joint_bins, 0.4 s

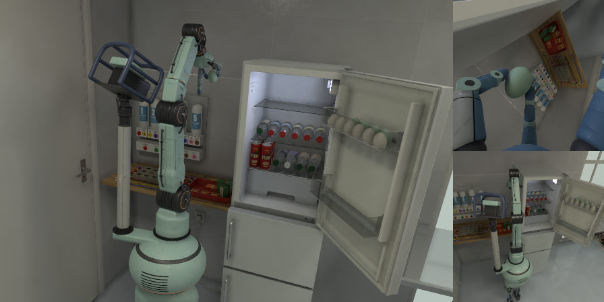R joints 13 -13 43 1 105 -121, 290 -54 760, 64 -14 -75, -21 91 -35, 97, tips 0 -45 146, 97 56 127, -9 8 147. Torso joints 317. Base. Camera -1276 -442 925, 94 17 -31, 20 -98 7

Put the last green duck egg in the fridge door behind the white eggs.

126 128 128 127 128 129 147 128 128 128 128 128 128 128 128 128 128 76 79 113
